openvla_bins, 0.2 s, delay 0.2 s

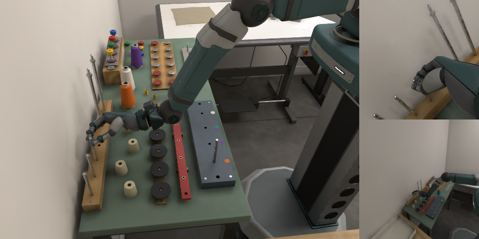R -242 57 788, -61 66 -43, -78 -42 47, 3, tips 15 37 124, 21 56 123, 4 55 120. Base. Camera 1513, 0 -74 -67

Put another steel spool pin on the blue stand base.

129 116 117 128 128 128 0 128 128 128 128 128 128 128 128 128 128 128 128
